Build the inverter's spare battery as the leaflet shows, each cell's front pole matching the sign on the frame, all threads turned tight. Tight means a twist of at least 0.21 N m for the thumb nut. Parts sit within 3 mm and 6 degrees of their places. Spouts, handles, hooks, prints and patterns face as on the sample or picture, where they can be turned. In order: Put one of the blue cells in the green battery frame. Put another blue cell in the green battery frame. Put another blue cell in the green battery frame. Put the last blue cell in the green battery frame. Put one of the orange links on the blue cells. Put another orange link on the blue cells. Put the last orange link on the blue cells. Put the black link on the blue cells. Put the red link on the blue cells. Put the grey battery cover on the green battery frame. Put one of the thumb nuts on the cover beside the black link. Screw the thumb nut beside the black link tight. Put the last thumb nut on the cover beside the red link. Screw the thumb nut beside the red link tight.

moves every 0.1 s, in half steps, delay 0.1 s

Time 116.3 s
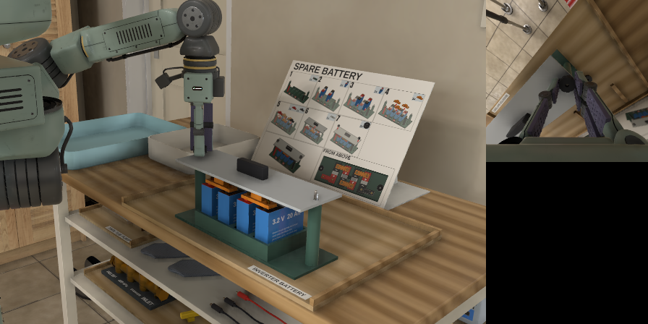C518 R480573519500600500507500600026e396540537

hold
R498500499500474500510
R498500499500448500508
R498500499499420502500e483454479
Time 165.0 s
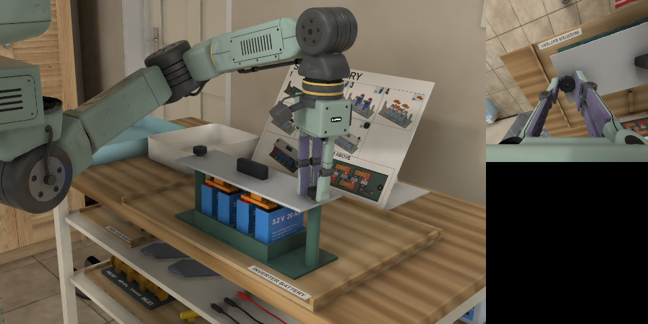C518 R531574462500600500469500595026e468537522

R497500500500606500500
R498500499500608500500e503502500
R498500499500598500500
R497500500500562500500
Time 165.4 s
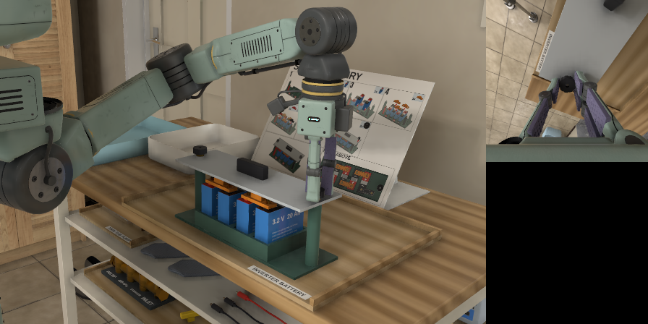C518 R531574462500600500546500589026e469539522

R499500502500522500500
hold
hold
R500500500500482500510
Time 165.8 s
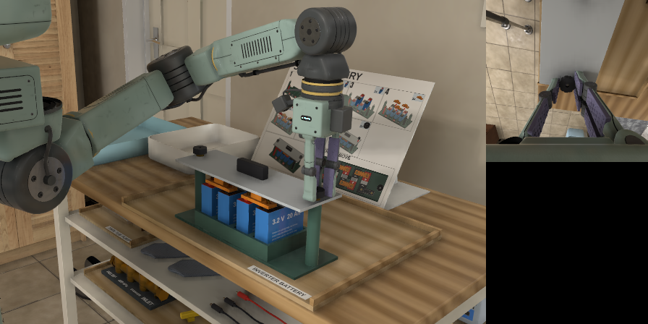C518 R531574462500600500562500579026e469540522

R500500500500460500508e492480497
R499500502500430500500
R500498500500404500500
R500500500500392500500
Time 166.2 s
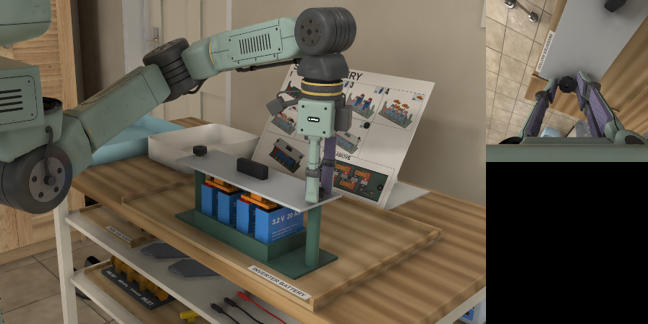C518 R531574463500600500527500596034e467536522

R500500500500390500500
R500500500500388500500
R500500500500390500500e494486498
R500500500498390499500e502508504
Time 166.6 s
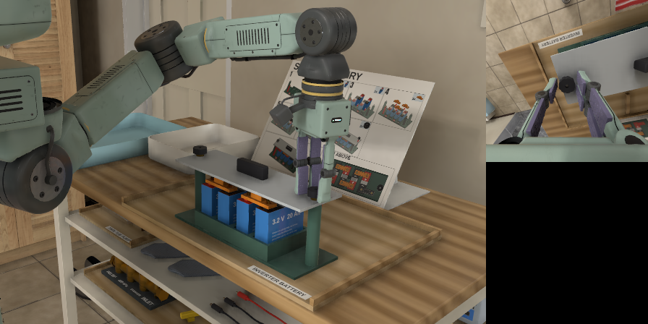C518 R531574463500600501447499585034e464529521

R500500500498390499500e500504503
R500500500500388500500e500500500
R500498500500388500500e500496497
R500500500500390500500e500500500
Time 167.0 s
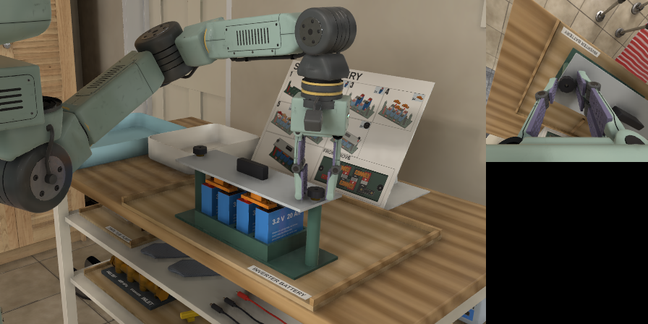C518 R531574462500600500402500517034e464529521

R500500500500390500500e498498499
R500500500500390500500e500500500
R500500500500388500500e497498500
R500500500500390500500e503506502
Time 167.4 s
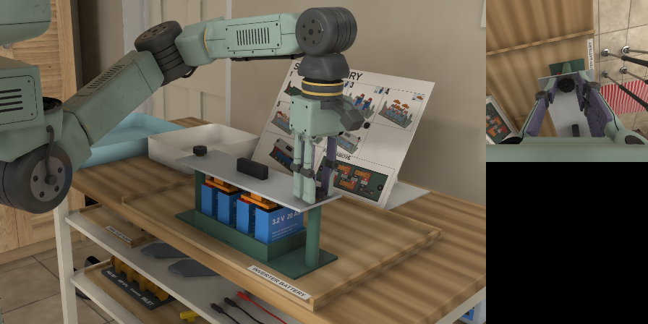C518 R531573463500600500421500439034e464529521

R500500500500388500500e498498499
R500500500500388500500e500502500
R500500500500390500500e497496500
R500500500500390500500e502500501
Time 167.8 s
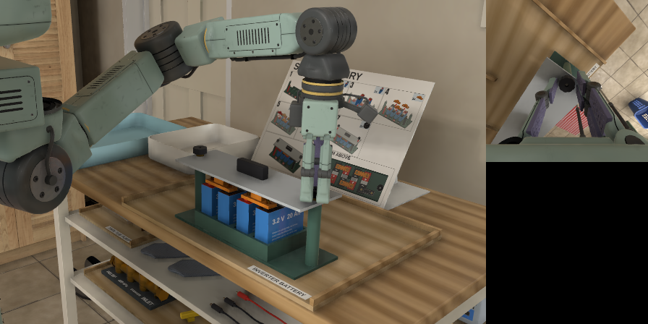C518 R531574462500600500502500400034e464528521

R500500500500388500500e500500500
R500500500500388500500e502506501
R500500500500388500500e498498499
R500500500500388500500e500500500
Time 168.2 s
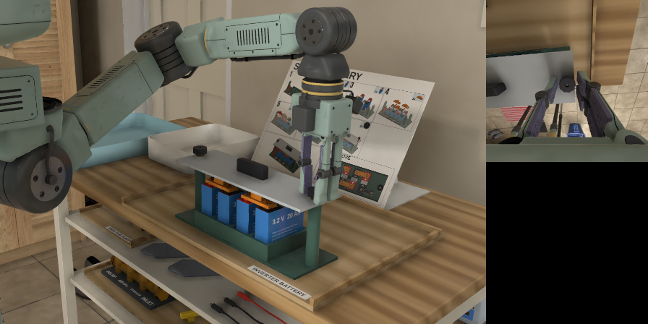C518 R531574463500600500568500427034e464529521

R500500500500394500480e497492498
R500500500500426500500e503500500
R500500500500462500500e508516503
R500500500500486500500
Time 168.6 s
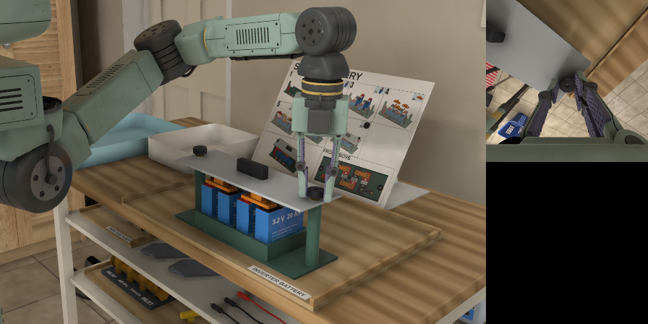C518 R531573463500600500599500483027e464528521

hold
hold
R500502500500546500500
R500502500500590500500e518536505
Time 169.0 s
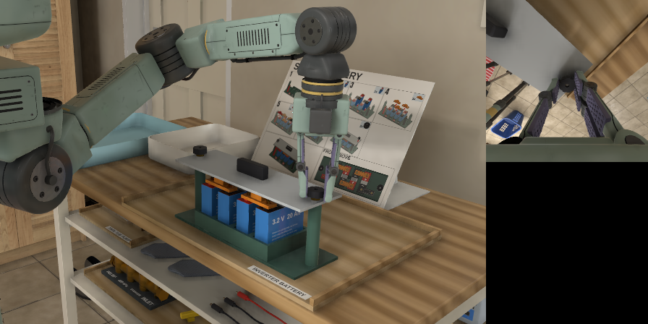C518 R531573463500600500599500483026e464530521

R500502500500606500500
R500502500500606500500
R500502500500608500500e504508501
R500502497500610500500
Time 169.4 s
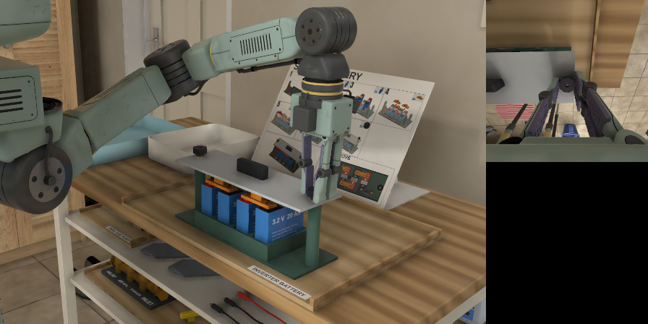C518 R531574463500600500557500418026e468537522

R498502499500608500500e500498500
R498502499500608500500
R498502499500606500500e500500500
R498502499500606500500e498496499
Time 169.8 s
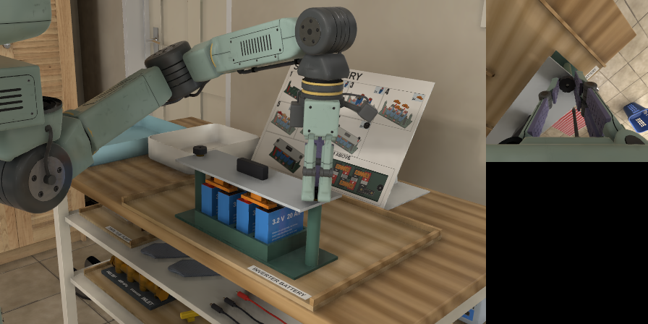C518 R531574463500600500479500402026e468538522

R498502499500606500500e497490498
R498502499500608500500e500498500
R498502499500606500500e504508501
R498502499500608500500e501500498
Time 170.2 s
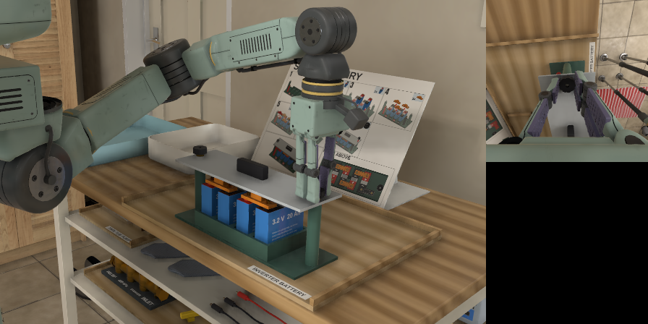C518 R531574463500600500416500446026e468537522

R498502499500610500500
R498502499500608500500e500500500
R498502499500608500500e500498500
R498502499500608500500e498496499
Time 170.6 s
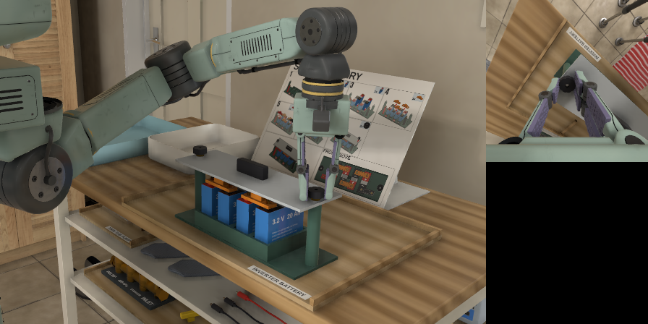C518 R531574463500600500403500523026e468538522

R498502499500610500500e500500500
R498502499500608500500e497496500
R498502499500610500500e500498500
R498502499500606500500e502506501
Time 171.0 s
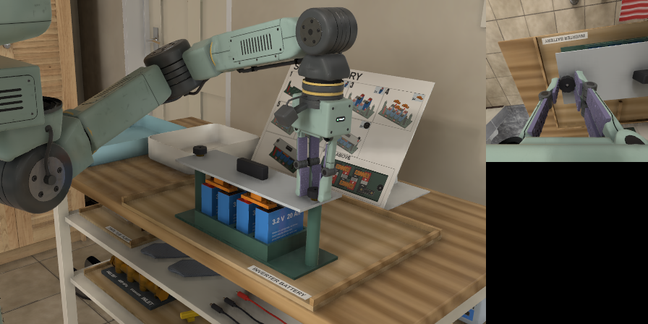C518 R531574462500600500450500587026e468537522

R498502499500608500500e500500500
R498502499500600500500
R500502500500564500500
hold
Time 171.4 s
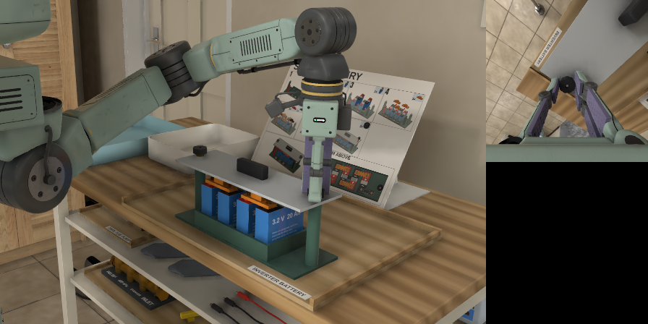C518 R531574463500600500522500598027e468538522

hold
R500500500500502500500
hold
R500500500500508500500
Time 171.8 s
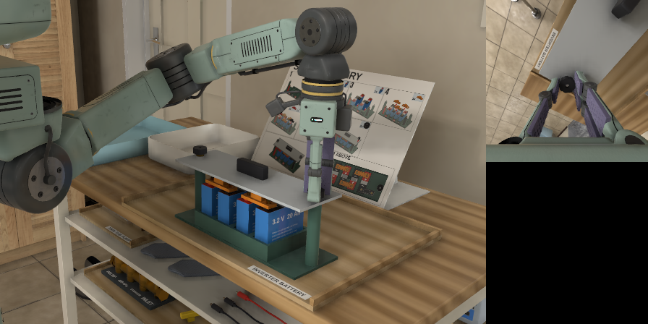C518 R531574463500600500526500596026e469539522

R500500500500542500500
R500500500500574500500
R500500500500558500500
R501500498500524500500
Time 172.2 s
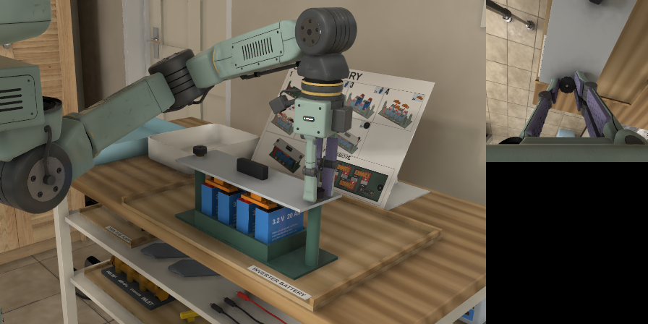C518 R531574463500600500556500583027e470541522

hold
hold
R501500498500500500510
hold
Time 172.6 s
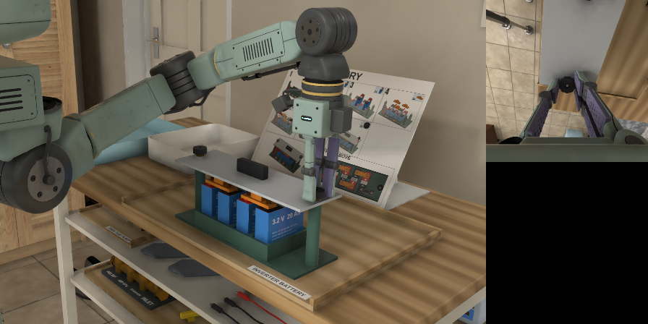C518 R531574463500600500561500580026e470542522

hold
hold
hold
hold
R499476502500494500540
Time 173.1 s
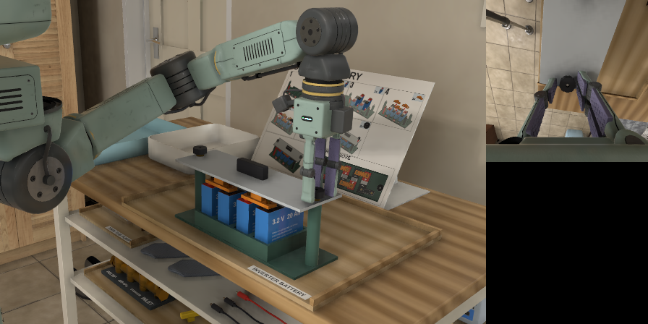C518 R531574462500600500561500580036e471542522

R499450502500488497540
R496434499499478494540
R494432498500472493534
R491436499499470487500e472452498
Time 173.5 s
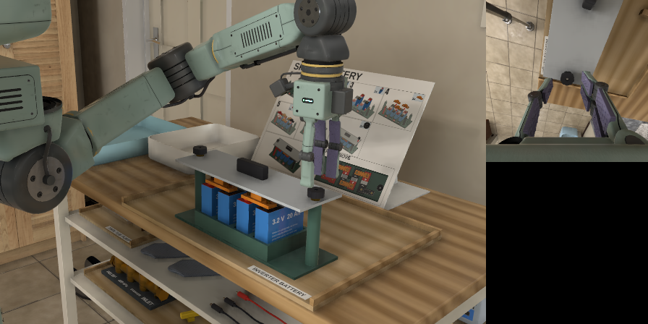C518 R531565462502600500553499585055e469537521

R486444500500470483500e462458505
R481454499499472477500
R481462499498476474500
R481470499498480474500
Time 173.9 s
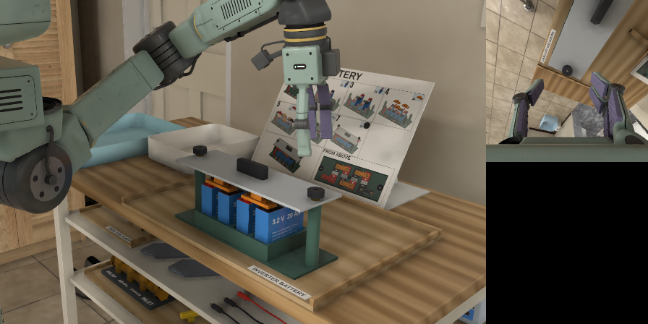C518 R528552462514599501533494594080e462528522

R481474499497482476500
R486484500497488483500
R491490499498492489500
R496496499500496493500
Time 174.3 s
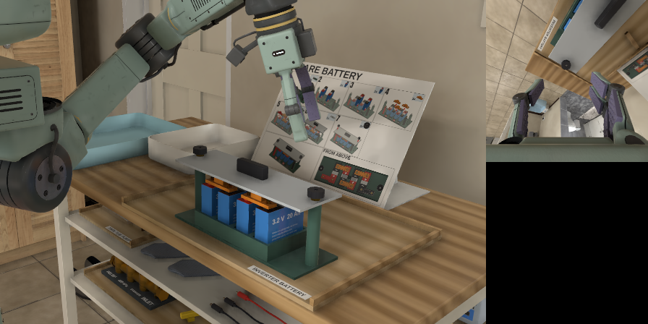C518 R524547462531595502519491598080e454526525

R497498500500498497500
hold
hold
hold
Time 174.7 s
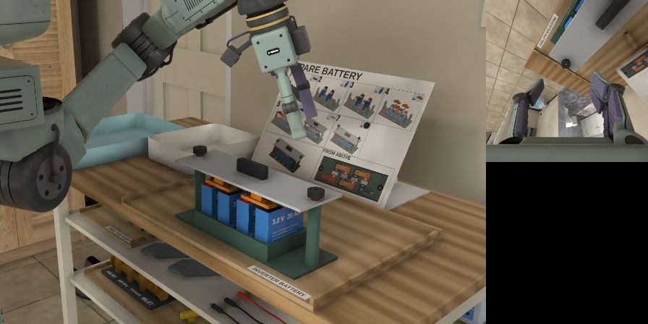C518 R523546462534594503516491598080e453526526

hold
hold
hold
hold
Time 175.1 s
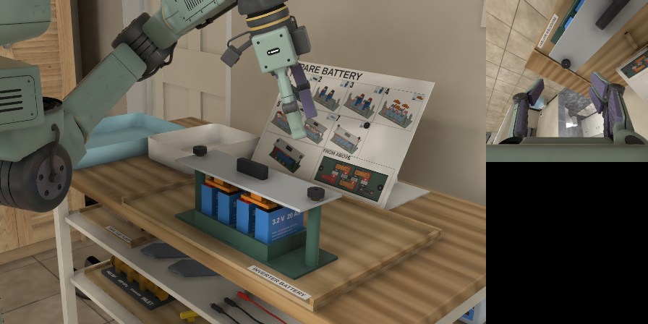C518 R523546462534594503516491598080e453526526

hold
hold
hold
hold
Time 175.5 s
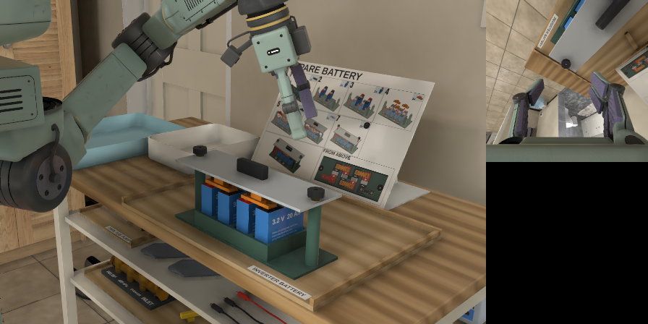C518 R523546462534594503516491598080e453526526

done
